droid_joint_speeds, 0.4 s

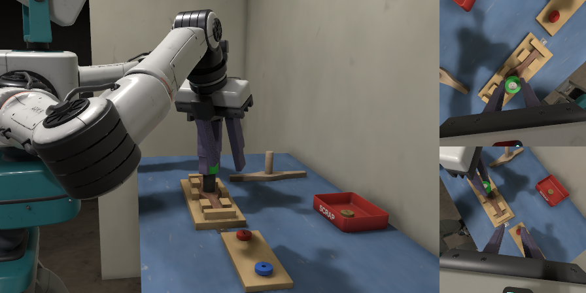R joints 84 76 -56 127 -78 88 11, 401 -251 166, 32 30 -90, 67 -74 0, 45. L joints 96 4 -83 82 -85 98 -149, 435 -48 95, 1 0 -100, -75 -66 0, 41. Torso joints 297. Base. Camera 128 -975 375, 33 92 -23, 94 -33 2

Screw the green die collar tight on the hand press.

[0.00, 0.00, 0.00, 0.00, 0.00, 0.00, 0.00, 0.65, 0.00, -0.01, 0.00, -0.02, 0.00, 0.02, -0.42, 0.59, 0.000, 0.000, 0.000, 0.000]
